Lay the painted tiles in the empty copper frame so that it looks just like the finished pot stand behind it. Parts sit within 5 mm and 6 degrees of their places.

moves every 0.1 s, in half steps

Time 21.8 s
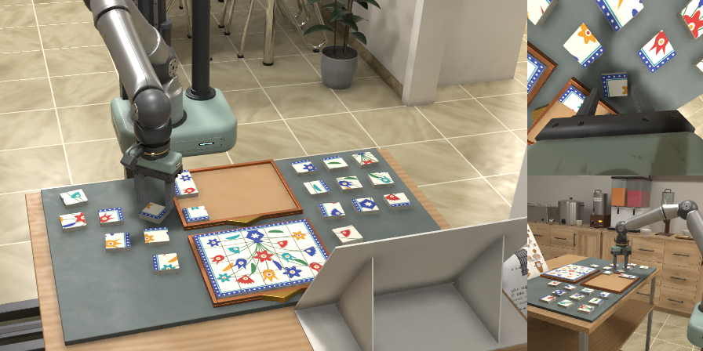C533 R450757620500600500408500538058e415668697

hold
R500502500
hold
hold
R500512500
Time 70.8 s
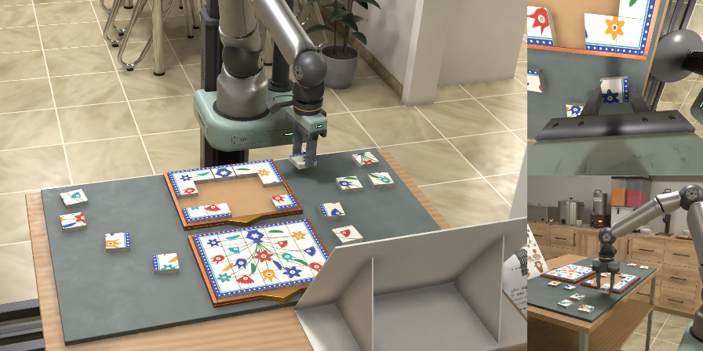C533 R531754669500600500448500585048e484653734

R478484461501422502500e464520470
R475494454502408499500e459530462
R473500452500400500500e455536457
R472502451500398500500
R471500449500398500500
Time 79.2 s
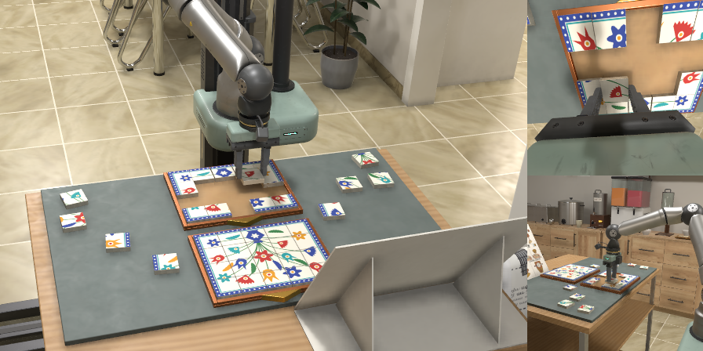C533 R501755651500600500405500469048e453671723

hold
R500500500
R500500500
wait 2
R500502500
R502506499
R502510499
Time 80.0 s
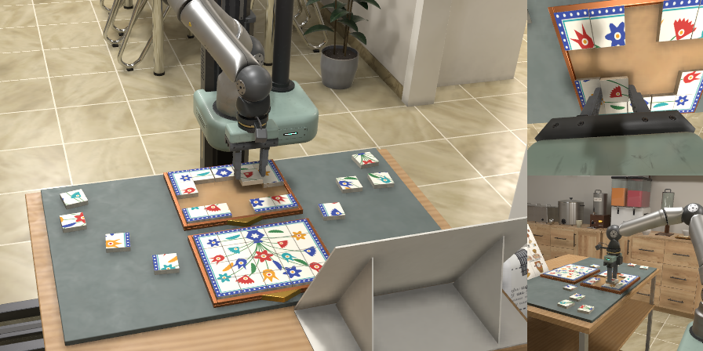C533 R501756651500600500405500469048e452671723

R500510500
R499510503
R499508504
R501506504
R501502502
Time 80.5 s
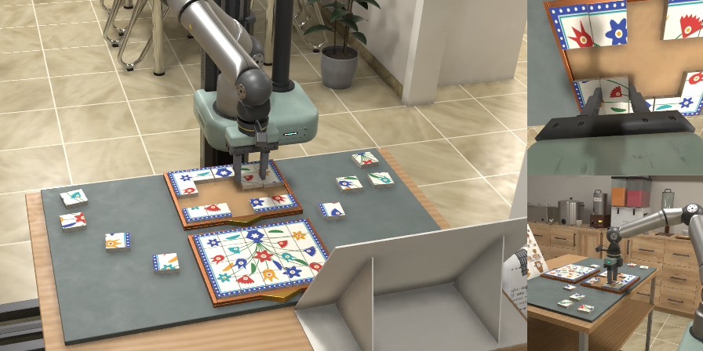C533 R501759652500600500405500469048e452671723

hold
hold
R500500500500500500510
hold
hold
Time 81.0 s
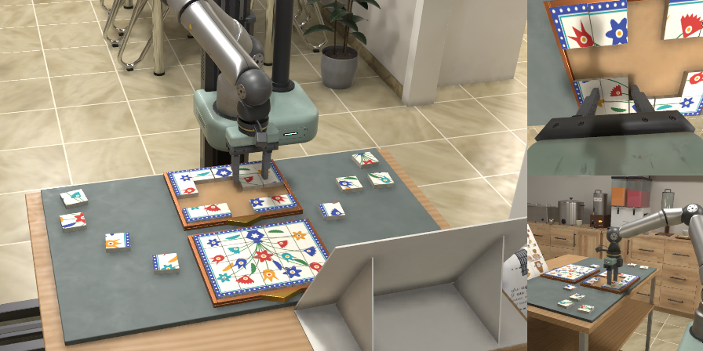C533 R501759652500600500405500469058e452671723

hold
R500498500
R500494500
R504488499
R514484493500502500500
R534484482
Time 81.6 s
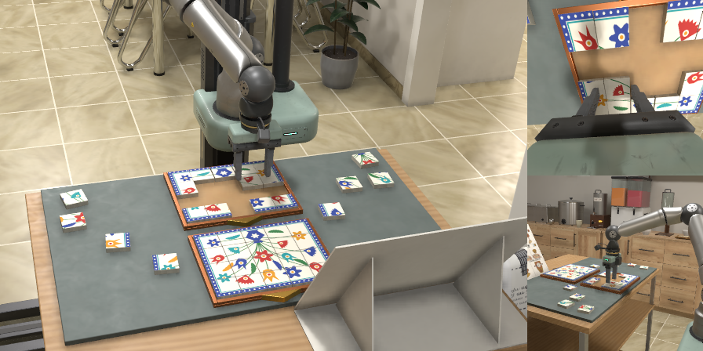C533 R503756651500600500405500470058e453671723

R564488465500504500500
R587494452500506500500e553528439
R602498447500506500500e565538430
R605502444500506500500e575540431
R608504445500506500500e584544436
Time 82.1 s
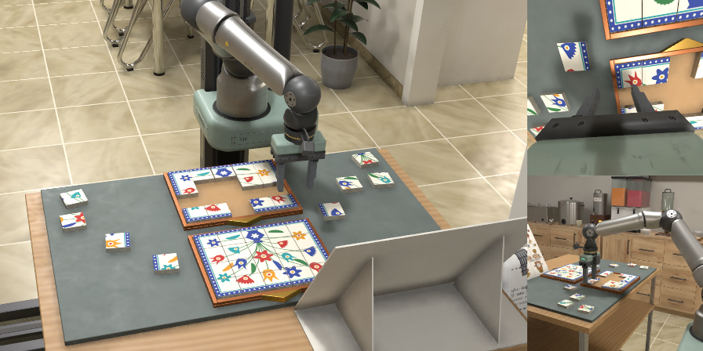C533 R529755637500600500403500475058e469679707

R600508448
R584510455497504499500
R562508465497504499500
R534504482
R513504493
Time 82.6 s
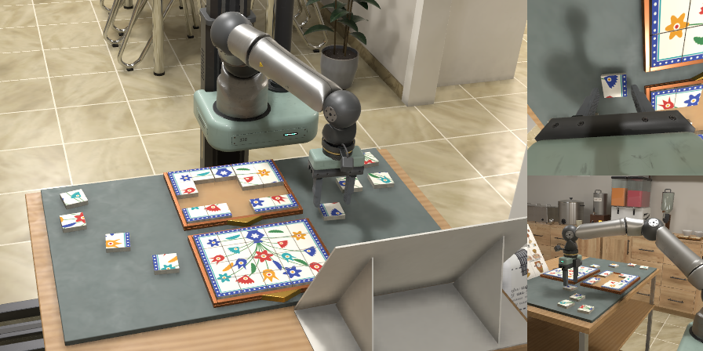C533 R546757628500600500402500478058e487688696

R501502497
R502500499500500500500
hold
R500500500
R500504500
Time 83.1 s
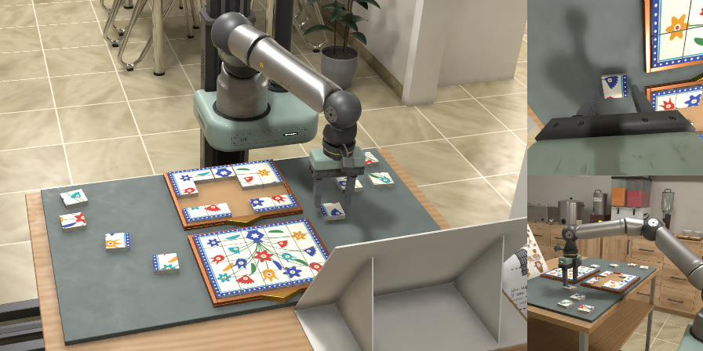C533 R546757628500600500402500478058e488689696

R500516500
R500524500
R500520500
R500510500
hold
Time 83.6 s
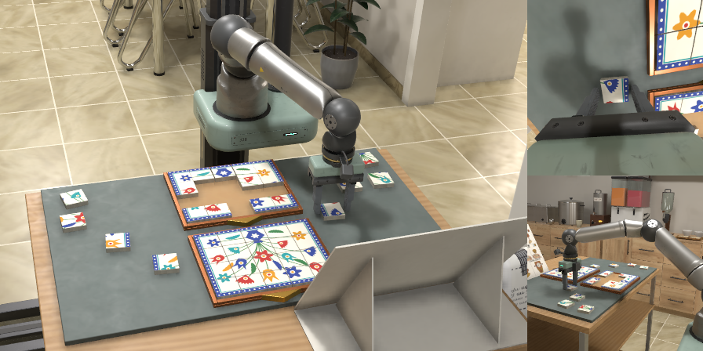C533 R546761628500600500402500478058e487690695

R500502500500500500480
hold
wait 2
R500498500
R500488500
R498476501500496500500
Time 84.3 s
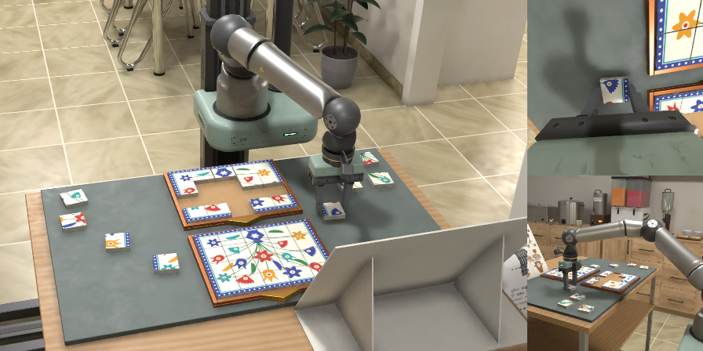C533 R546760628500600500402500478048e487689695

R494464502500486500500e491492505
R487464505500468500500e482494504
R479474512500438500500e472494506
R472486516500414500500e462498505
R467494516500400500500e455502505
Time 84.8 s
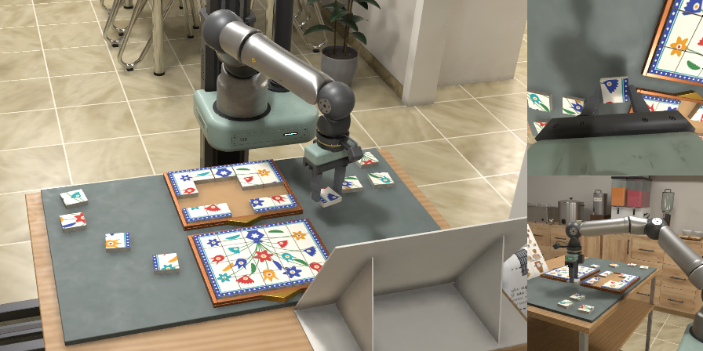C533 R542753630500600500422500437048e481688697

R466500516500394500500e453506504
R466500518500394500500e453510504
R464500519501394502500e453512504
R464500519501392502500e453514504
R466500518500392500500e453516506
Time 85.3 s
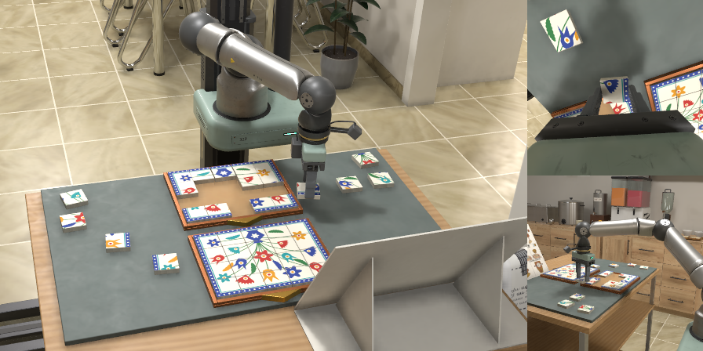C533 R532752635500600500513500401048e468690698

R466502518502394499500e454518508
R466500516502394499500e456520507
R466500516500392500500e456520507
R464502519500392500500e456524507
R464506519500394500500e456526507
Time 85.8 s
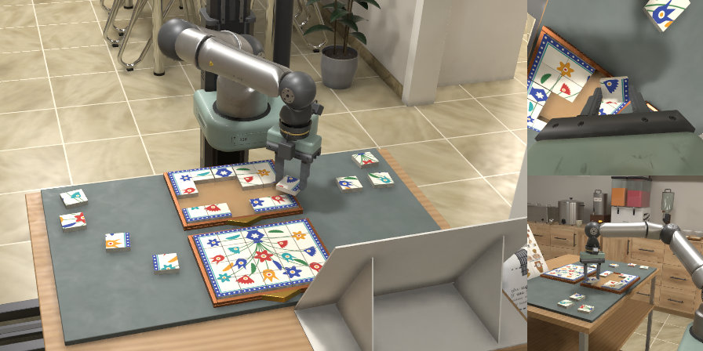C533 R523753640500600500592500461048e455696700

R467510516500400500500e460528506
R473510514500414500500e468524505
R481510511500436500500e476520504
R489508506500464500500
R496506501500486500500
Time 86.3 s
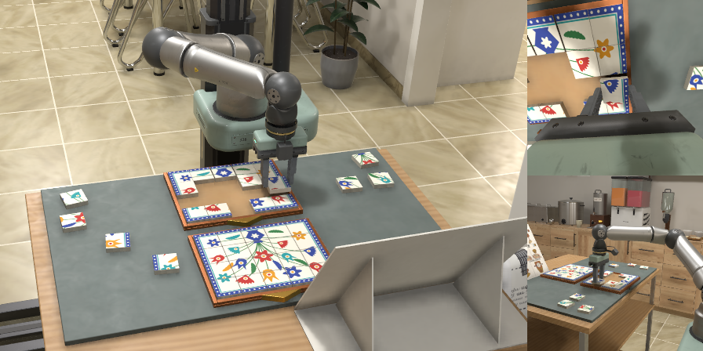C533 R516755644500600500596500529048e447702702

hold
hold
R501504502
R501510502
R500514500
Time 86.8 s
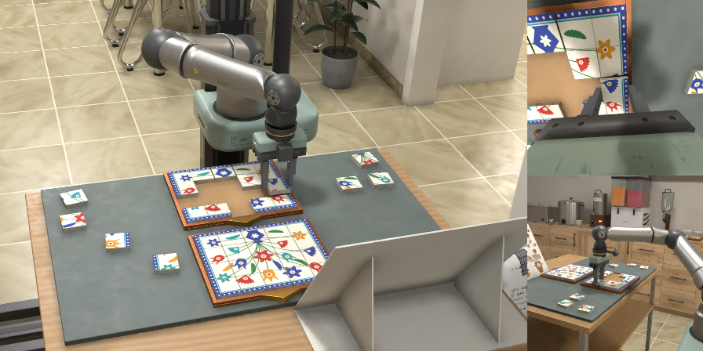C533 R516757644500600500595500530048e447702702

R500514500
R501512502
R503508501
R502504499
hold
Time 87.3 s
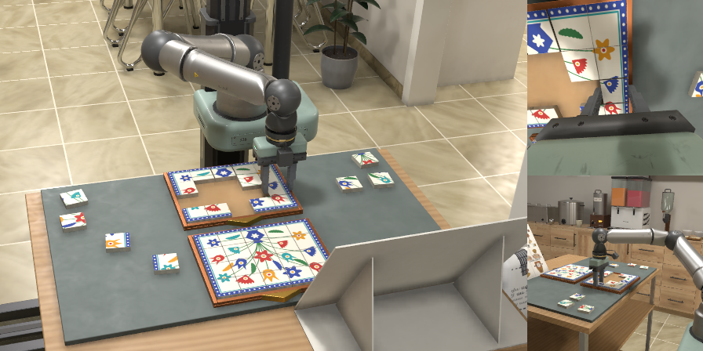C533 R516760644500600500595500530048e447703701

hold
R500502500500500500510
hold
hold
hold
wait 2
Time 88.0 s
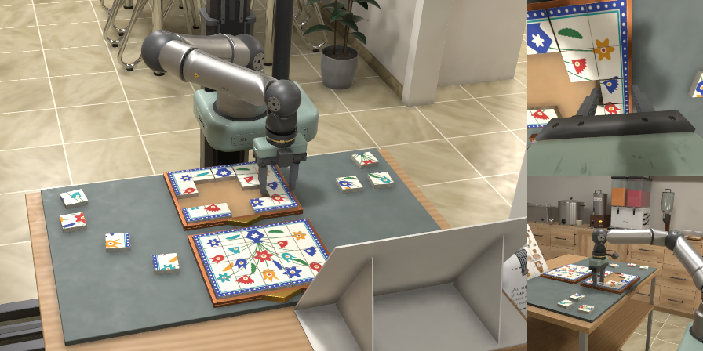C533 R516760644500600500595500530058e447704701

R500496500
R500488500
R508482504
R519478506
R544480512e526492489
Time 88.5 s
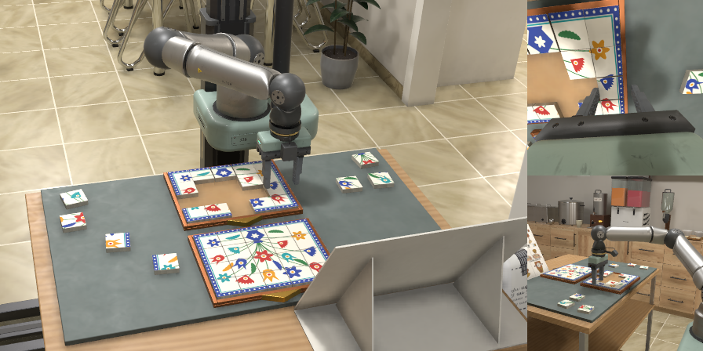C533 R520756645500600500595500530058e448701701

R576488522500504500500e545494478
R599494529e561490474
R609498533500504500500e571490473
R614500534500506500500e579494472
R614502534e582494475
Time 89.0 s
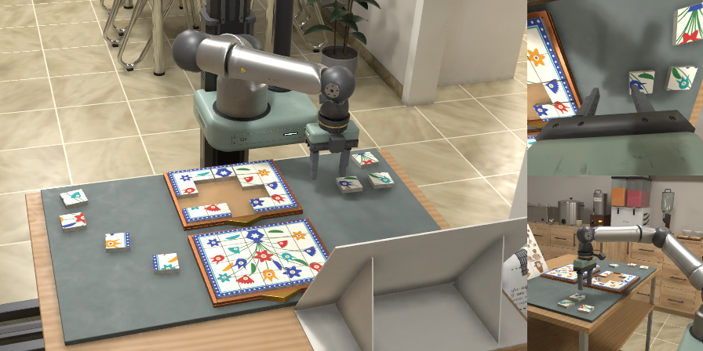C533 R548755653500600500597500526058e465699694

R614502534500504500500e586498478
R614504534500506500500e590500483
R602508530e583502488
R583506524499502498500e567504491
R557506516499502498500e545506495
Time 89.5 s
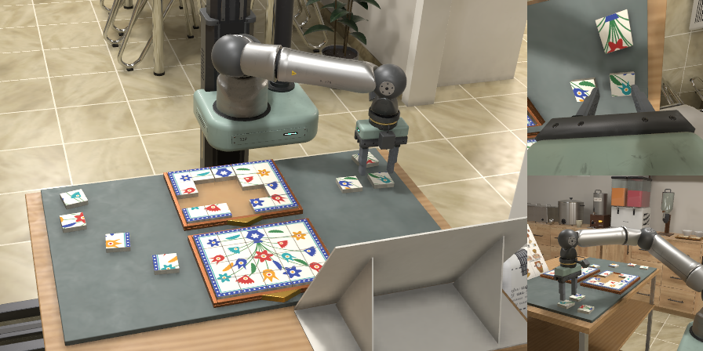C533 R575756661500600500597500523058e488699690

R529506509
R508504504
hold
hold
hold
R502512499
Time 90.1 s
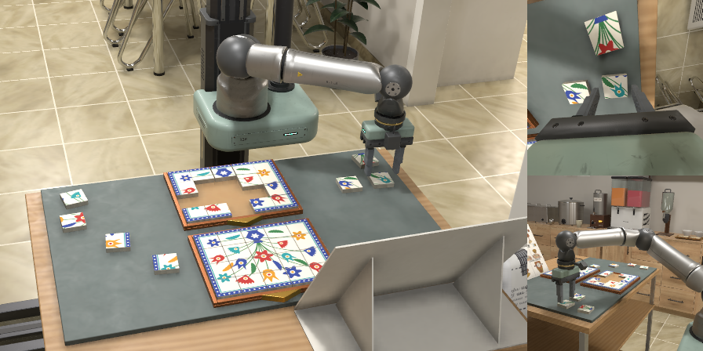C533 R577757662500600500597500522058e491700690

R502524499
R500522500
R498512501
hold
R500502500500500500480
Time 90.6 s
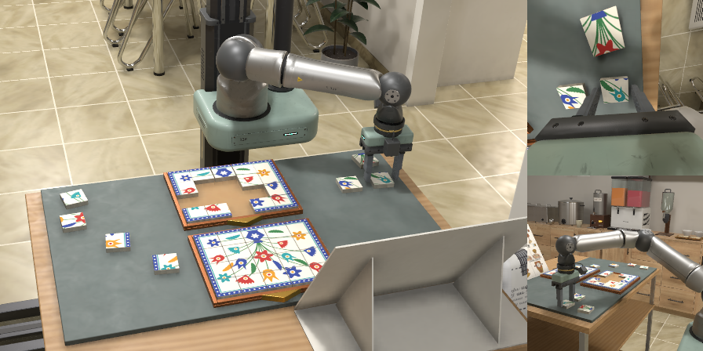C533 R577761662500600500597500522058e491701689

hold
hold
hold
R500498500
R500488500
R497478499500502500500
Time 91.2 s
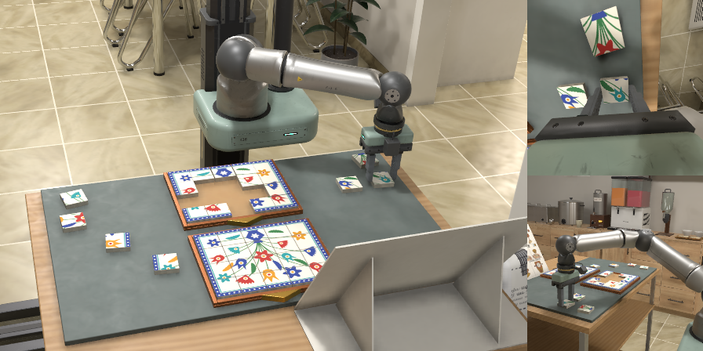C533 R577760662500600500597500522048e491701689

R490468497500512500500
R478464493500528500500
R455472486500554500500e466476512
R433484479500578500500e448476516
R422494477500592500500e442472523
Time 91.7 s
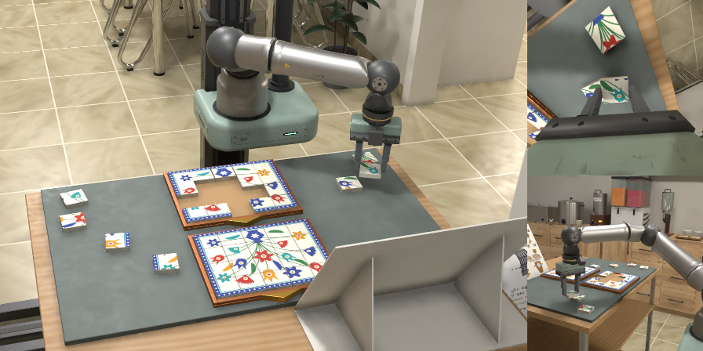C533 R568753659500600500598500482048e484695693

R419496476501598502500e444468526
R417498474503600501500e447468529
R417500474500600500500e448468533
R415500475500600500500e453468534
R415500475500602500500e459468534
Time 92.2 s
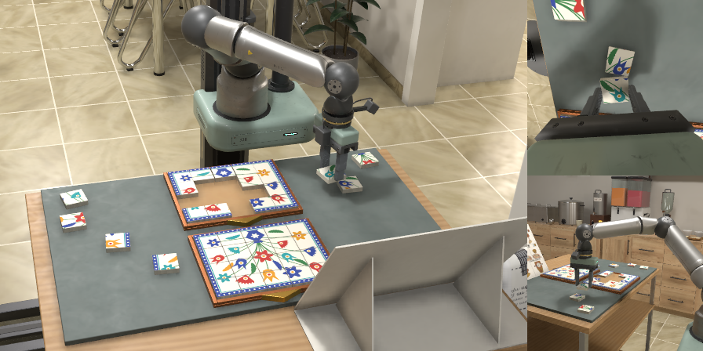C533 R545752652500600500542500409048e469686701

R417500474500602500500e466468535
R417500476500600500500e472470535
R417500474500600500500e475472532
R417500474500600500500e479476531
R417504474501600502500e484478527
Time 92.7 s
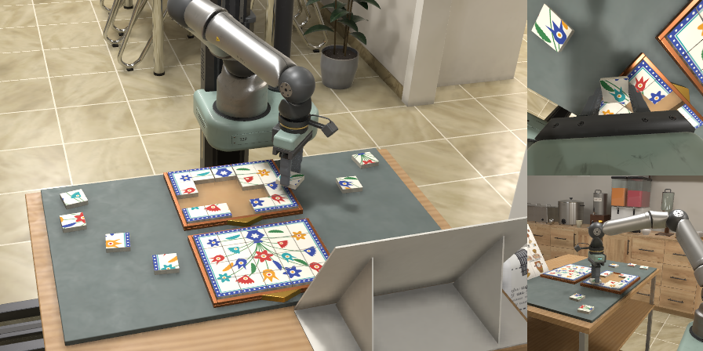C533 R521753645500600500448500415048e461678711

R419508476501598502500e487482524
R433510479500584500500e491486518
R448510485500564500500e494492513
R469506490498538501500
R488504496500516500500
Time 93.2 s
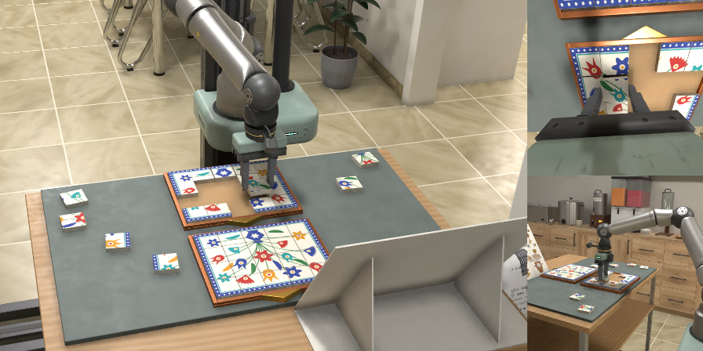C533 R505755640500600500405500468048e459675715

hold
R500502500
hold
hold
hold
R500504500
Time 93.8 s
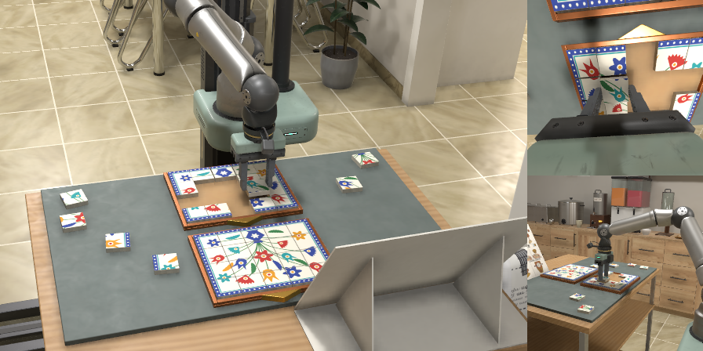C533 R504755640500600500405500469048e459675715

R500508500
R500508500
R500508500
R503510501
R503510501
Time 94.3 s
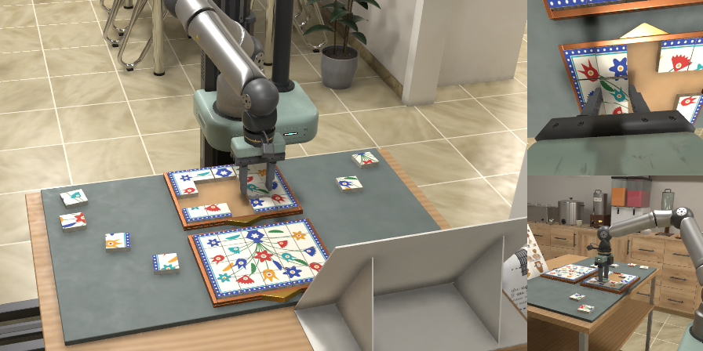C533 R505758640500600500405500469048e459675714

hold
hold
hold
R500500500500500500510
hold
hold
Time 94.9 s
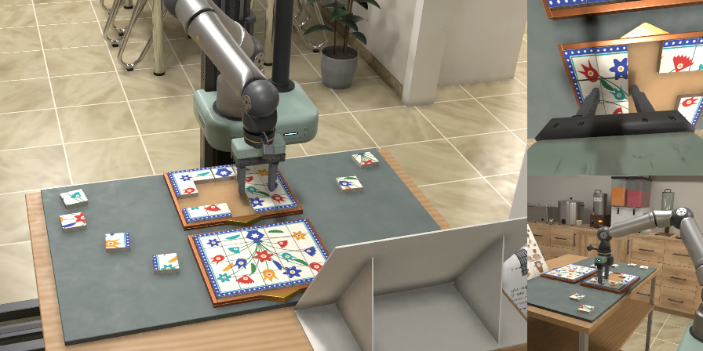C533 R505759640500600500405500469058e459676714

hold
R500498500
R500492500
R506486494500502500500
R512482481500504500500
R525486457500506500500
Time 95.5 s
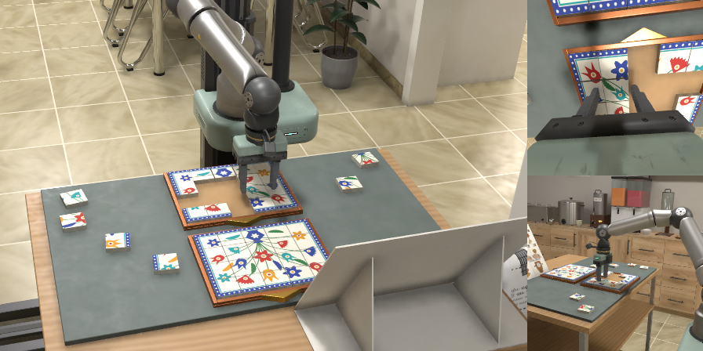C533 R506756638500600500404500471058e460676713

R541494430500512500500e544542444
R550502419500514500500e555554434
R545508425498512501500e558552441
R532508446498508501500
R516508473
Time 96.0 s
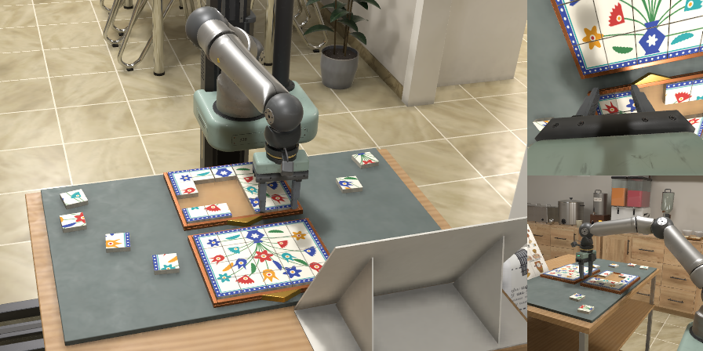C533 R517756620500600501402500481058e474688698

R505504490498502501500
R501502497
hold
hold
hold
